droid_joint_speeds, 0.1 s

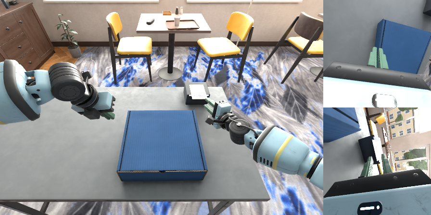R joints 64 39 -70 78 -45 -18 23, 682 -215 93, 92 33 -20, 21 0 98, 25. L joints 105 48 -92 109 75 -67 62, 524 182 185, 30 -20 -93, -6 -98 19, 5. Torso joints 465. Base. Head 0 46. Camera 156 0 605, 70 0 -72, 0 -100 0

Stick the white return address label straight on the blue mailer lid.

[0.04, -0.33, 0.03, -0.40, -0.03, -0.10, -0.05, 0.77, 0.00, 0.00, 0.00, 0.00, 0.00, 0.00, 0.01, 0.93, 0.000, 0.000, 0.000, 0.00, 0.00, 0.00]
